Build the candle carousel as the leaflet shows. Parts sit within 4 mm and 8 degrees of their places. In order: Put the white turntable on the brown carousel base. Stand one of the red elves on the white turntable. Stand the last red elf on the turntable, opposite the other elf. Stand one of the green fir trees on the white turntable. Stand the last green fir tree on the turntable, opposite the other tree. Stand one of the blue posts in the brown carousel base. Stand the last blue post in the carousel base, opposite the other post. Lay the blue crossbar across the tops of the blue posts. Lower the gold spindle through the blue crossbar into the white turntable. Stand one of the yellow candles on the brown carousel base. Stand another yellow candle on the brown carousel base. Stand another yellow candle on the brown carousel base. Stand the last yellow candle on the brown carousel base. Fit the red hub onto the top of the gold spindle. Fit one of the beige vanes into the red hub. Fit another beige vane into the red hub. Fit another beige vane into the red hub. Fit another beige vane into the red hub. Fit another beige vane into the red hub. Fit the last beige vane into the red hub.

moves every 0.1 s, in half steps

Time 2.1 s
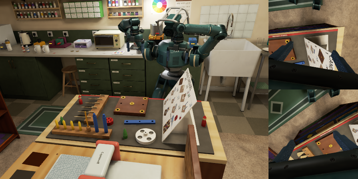C528 R498604598500600500588500452110e474567667 L567608549500600500588500452110e638568568

hold
R500496500 L500496500
R500488500e500488500 L500488500e500488500
R500478500e500476500 L500476500e500476500
R500466500e500464500 L500466500e500464500
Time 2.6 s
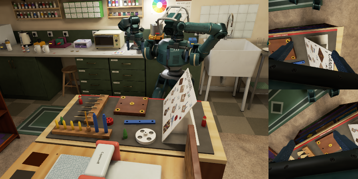C528 R498601598500600500588500452110e475565667 L567605549500600500588500452110e638566569

R500456500e500460500 L500458500e500460500
R500448500e502456499 L500448500e498456501
R500450500e502456499 L500448500e498456501
R500454500e502456499 L500454500e498456501
R500458500e500456500 L500458500e500456500
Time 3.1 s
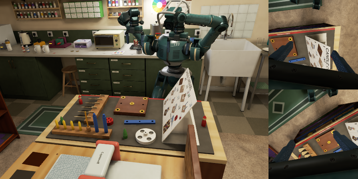C528 R498588598500600500588500452110e475553667 L567592549500600500588500452110e637555569

R500458500e500456500 L500458500e500456500
R500458500e500458500 L500458500e500458500
R500458500e500458500 L500460500e500458500
R500458500e500458500 L500458500e500458500
R500456500e500458500 L500456500e500458500
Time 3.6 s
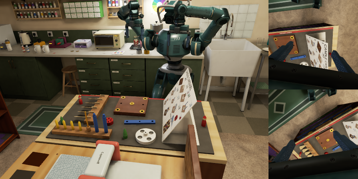C528 R498577598500600500588500452110e475542667 L567581549500600500588500452110e637544569

R500458500e500458500 L500458500e500458500
R500462500e500460500 L500462500e500460500
R500460500e500460500 L500460500e500460500
R500460500e500460500 L500460500e500460500
R500462500e498460501 L500462500e502460499
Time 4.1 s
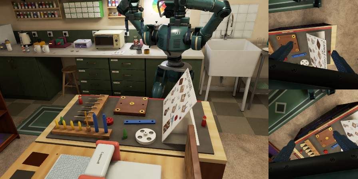C528 R498566598500600500588500452110e475531667 L567570549500600500588500452110e637533569

R500462500e500458500 L500460500e502458499
R500458500e500456500 L500458500e500456500
R500460500e500458500 L500460500e500458500
R500466500e497462500 L500468500e502460499
R500476500e496468501 L500476500e503468498
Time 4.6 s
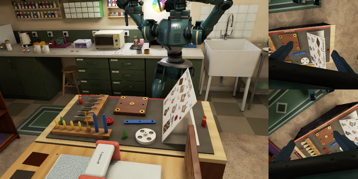C528 R498556598500600500588500452110e475520667 L567561549500600500588500452110e637522569

Re498482501
hold
hold
hold
hold
R491512492502508499460 L509510498502490499500
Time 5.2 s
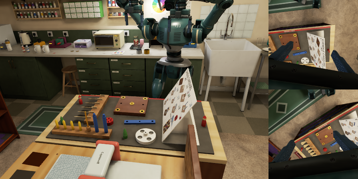C528 R498556598500600500588500452110e474518667 L567560549500600500588500452110e638520568

R481528482503518498460 L516524495503480498500
R475544474505528496460 L523534490506470498500
R472550471505534496460 L524538489506464498500
R474548472506538495460 L524536492506460498500
R475546474506540495460 L521534494506460498500
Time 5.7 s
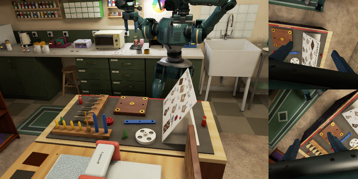C528 R492566592504600504573500432073e472521662 L572568547501600504597500477110e642522567

R476542475505540496465 L519530495507462500500
R477540477504540495500e484522479 L518528494507462500500e521520489
R480538477504540492500 L518528494507462500500
R479536476502538493500 L516528495507462500500e523524487
R480536477502538493500e485524484 L516526495506462501500e526528488
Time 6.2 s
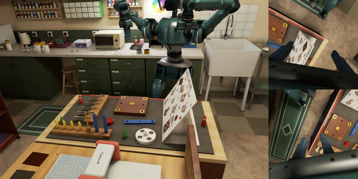C528 R486577585511599506544500410038e469526657 L577576546499599511599499512110e648527564

R480536477502540493500e481530485 L516524495507462502500
R480538477502540493500e479532486 L515526493507462502500
R480536477502538493500e479532489 L514524495507462502500e527528489
R479536476501538492500e481530489 L514524495505462504500e530532490
R479536476500538493500 L515526493505462504500e529528495
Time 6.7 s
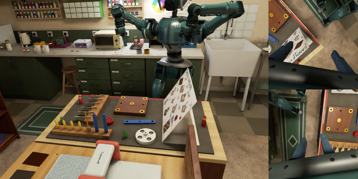C528 R481586579519598502510500400038e464534653 L581583544492599515589500546110e655534562

R478538474500540493500 L515526493505462504500e529532495
R478540474500540493500e482534493 L515526493505462504500e532534496
R475544471498540491500 L515526493505462504500
R474546469497538492500 L514528492505460504500
R472546471498536494500 L515528493504462505500e534536502
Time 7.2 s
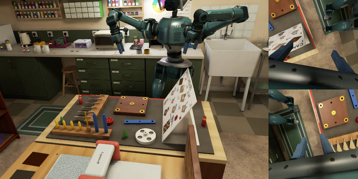C528 R475597572526596493474500403038e460542651 L584590542483597515568500574110e663541562

R474546469498534494500 L518528491505462506500e535540503
R478538474498524497500 L518530491505462506500
R484526482499514498500 L517532489504462505500e536538508
R492512493499506498500 L520534490502462506500e536544508
L521536489502464506500e537542512
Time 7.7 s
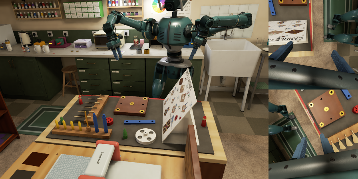C528 R470606567527595487456501410038e459546648 L589598540473596511538500592110e673552563

L518530491501472504500
R500498500 L512522493501482502500
L506512495
hold
hold
